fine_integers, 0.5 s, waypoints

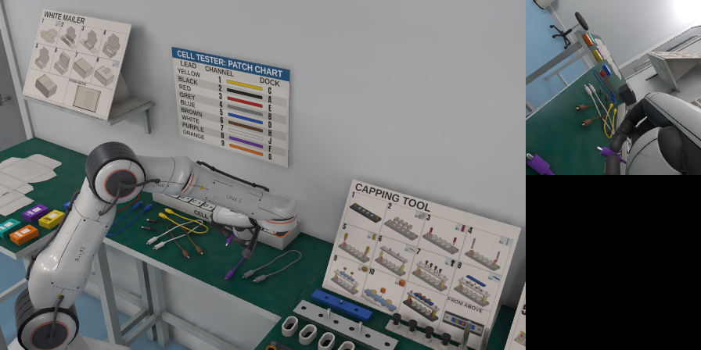R 556 -235 73, 44 16 -88, 22 93 28, 0, tips 24 52 154, 27 79 156, 9 64 89, -15 61 79, -31 60 72. Base. Camera -620 -691 983, 83 26 -49, 29 -96 -1
55598,-23507,7296,3925,26628,3153,0,2438,5246,15380,2673,7862,15611,922,6379,8933,-1461,6109,7909,-3126,5971,7198,0,0,0

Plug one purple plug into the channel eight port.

61540,-25893,9296,7376,21267,921,0,2562,6205,14939,2784,7049,15119,925,6382,8925,-1498,6160,7873,-3023,5893,7283,-78,-71,2
